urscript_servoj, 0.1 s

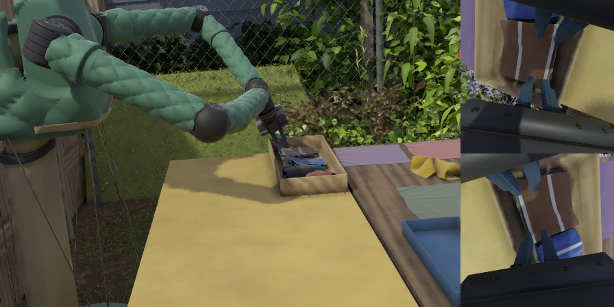R joints 62 16 -84 93 44 -75 -14, 775 164 69, 36 17 -92, 93 3 37, 17. L joints 92 49 -124 109 57 -43 -13, 772 251 70, 38 -14 -91, -93 -4 -38, 17. Torso joints 786. Base. Camera 704 -2096 679, -5 96 -27, 100 3 -8
servoj([1.0845, 0.2728, -1.4740, 1.6311, 0.7602, -1.3007, -0.2494]) # right
rq_move(215) # right
servoj([1.6129, 0.8610, -2.1655, 1.8939, 0.9885, -0.7473, -0.2275]) # left
rq_move(216) # left
set_torso([0.786])
set_base([0.000, 0.000, 0.0000])

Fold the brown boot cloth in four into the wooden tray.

servoj([1.0897, 0.2738, -1.4702, 1.6423, 0.7646, -1.3118, -0.2459]) # right
servoj([1.6221, 0.8692, -2.1630, 1.9083, 0.9939, -0.7570, -0.2297]) # left
